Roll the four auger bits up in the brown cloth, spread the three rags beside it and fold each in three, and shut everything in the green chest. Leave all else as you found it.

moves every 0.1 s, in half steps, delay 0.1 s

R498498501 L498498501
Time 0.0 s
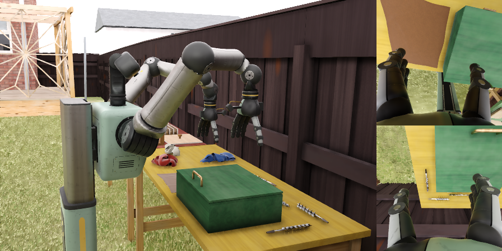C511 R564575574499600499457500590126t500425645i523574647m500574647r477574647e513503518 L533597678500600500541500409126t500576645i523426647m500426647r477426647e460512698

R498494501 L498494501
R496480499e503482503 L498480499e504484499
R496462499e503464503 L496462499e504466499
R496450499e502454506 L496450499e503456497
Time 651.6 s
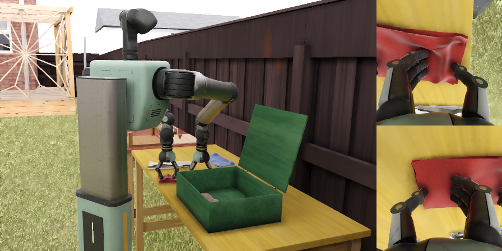C511 R523659708497600500400497493045t500468645i523531647m500531647r477531647e551540656 L480659707503600500400503493046t500532645i523469647m500469646r477469647e426540733

Lt500501500
hold
L499504498
hold
R497504497t500499501 L499504498500500500500
R497504497499500498500 L499504498499500502500
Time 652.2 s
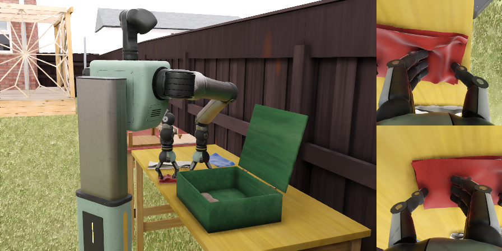C511 R523659708497600500400497493045t500468645i523531647m500531647r477531647e551540656 L480659707503600500400503493046t500533645i523469647m500469646r477469647e427540733

Rt500499501
hold
Rt500499500 Lt500500501
hold
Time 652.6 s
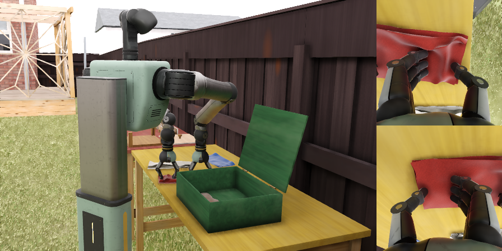C511 R522659708499600500400499493046t500467645i523531646m500531647r477531647e550540657 L480659707501600500400501493046t500533645i523469646m500469646r477469647e427540733

hold
Rt500501500i500499500m500499500r500499500 Lt500499500i500501500m500501500r500501500
Rt500504500i500496500m500495500r500495500 L501504498t500496500i500504500m500504500r500505500
R497504497t500505500i500495500 Lt500495500i500505500
R495504497i500495500m500495500r500495500 L504504499500500500500i500505500m500505500r500505500
R493504498t500505500i500495500m500495500r500495500 L506504498t500495500i500505500m500505500r500505500
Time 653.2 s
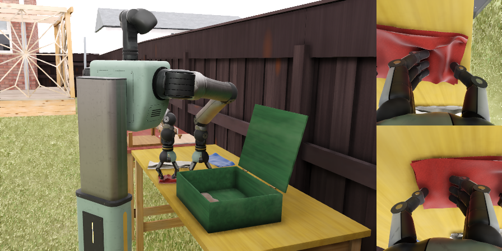C511 R522659708499600500400499493039t500470645i523527646m500527647r477527647e550540657 L481659707501600500400501493040t500530645i523473646m500473646r477473647e428540733

R493504498t500505500i500495500m500495500r500495500 Lt500495500i500505500r500505500
R493504498i500495500m500495500r500495500 L504504499t500495500i500505500m500504500r500505500
Rt500505500i500495500m500495500r500495500 L504504499t500495500i500505500m500504500r500505500
R495504497t500505500i500495500m500495500r500495500 L503504497t500495500i500505500m500504500r500505500
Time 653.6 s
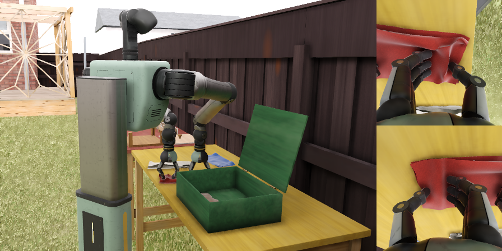C511 R521659708499600500400499493030t500474645i523521647m500522647r477521647e550540657 L482659707501600500400501493031t500527645i523479647m500478646r477478647e429541733

R493504496i500495500m500495500r500495500 L503504497t500495500i500505500m500504500r500505500
Rt500504500i500495500m500494500r500494500 L504506499t500495500i500505500m500505500r500506500
R495504497t500504500i500495500m500494500r500495500 L504504499t500495500i500505500r500506500
R495506497t500504500i500495500m500494500r500494500 L503504497t500495500i500505500m500505500r500506500
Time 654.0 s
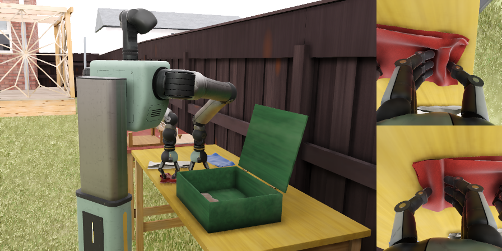C511 R520659708498600500400498493022t500477645i523517647m500517647r477517647e550540657 L483659707501600500400501493024t500523645i523483647m500482646r477481647e430541732

R495504497t500504500i500495500m500494499r500494499 L503506497t500495500i500505500m500505500r500506499
R495504497t500504501i500495500m500494500r500494500 L501504498t500495500i500505500m500505500r500507499
R495504497t500504501i500495500m500494500r500494500 L501504498t500495500i500506500m500505500
R495504497t500499500i500494500m500494500r500495500 L504504499t500495500i500506500m500505500r500505500
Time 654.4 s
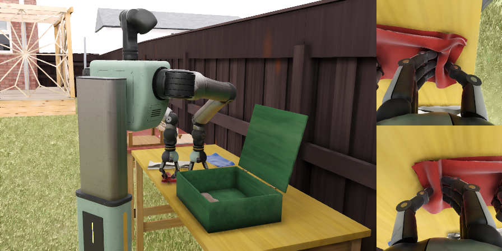C511 R519659708499600500400499493016t500479646i523512647m500513648r477512647e549540657 L484659707501600500400501493014t500519645i523487647m500487647r477488646e430541732

R493506496t500500499i500494499m500492499r500494499 L506504498t500495500i500506499m500505500r500505500
R493506496i500493499m500492498r500493499 Lt500497500i500507499m500506500r500505500
R495504497i500493500m500492499 L503506497t500500499m500506500r500506500
Rt500501500i500494500m500493499r500494500 Lt500500499i500505500m500507499r500506499
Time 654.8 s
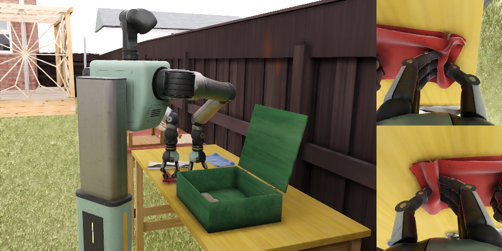C511 R518659707499600500400499493015t500475645i523506648m500508648r477506647e549540657 L485659707501600500400501493011t500519645i523494647m500491648r477492647e431541732

Ri500494499m500493499r500494499 L499504498i500505500m500502499r500507499
Rt500504499i500497498m500496498r500498499 Lt500499500i500505500r500507499
Rt500509498i500496498m500495498r500497498 Lt500498499i500501499m500503498r500502499
Rt500512496i500495497m500493496r500496497 Lt500495498i500502498m500506498r500503498
Rm500493497 L497506497t500491497i500503498m500507498r500504497
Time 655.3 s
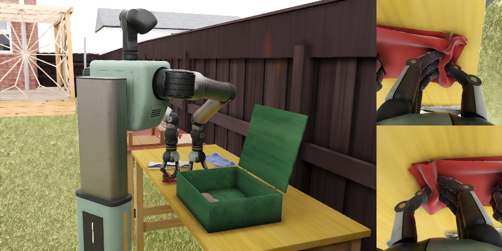C511 R518659707498600500400498493013t500475645i523505647m500506648r477504647e549540657 L485659707501600500400501493012t500520645i523497647m500491647r477495647e431541732

Rr500496498 Lt500490497i500505498m500508498r500505498
Ri500495498 Lr500505498
hold
hold
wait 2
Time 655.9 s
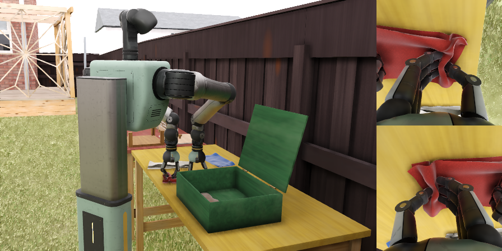C511 R517659707498600500400498493011t500478644i523503646m500506647r477502645e549541657 L485659707501600500400501493009t500519645i523497646m500492647r477495647e431541732

hold
R501500498 L498502499
R501496498 L498498499
R501492498 L498494499
R501488498t500508498 L499490496
R501484498 L499486496
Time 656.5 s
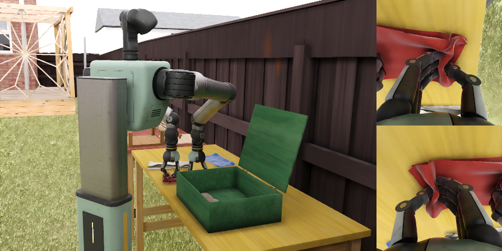C511 R517658707498600499400498493008t500480644i523502646m500506647r477502645e549540657 L485658707501600500400501493009t500517644i523497646m500491648r477496646e431540732

R501480498 L497482497
R499478498t500504499m500495498r500497499 L498478499
R499476498t500504499i500498499 L498476499
R499476498 L499476498t500493498
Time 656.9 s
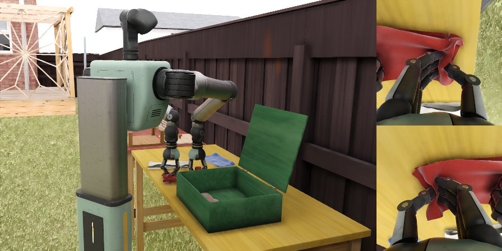C511 R517654707498600500400498493002t500484643i523500645m500504646r477501645e551537657 L485654707501600500400501493008t500517644i523498646m500492648r477496646e430538733

R499476498 L499478498
R499478498i500497500 L498478499
R499480498m500495498r500497499 L498480499r500504498
R499484498 L499484498
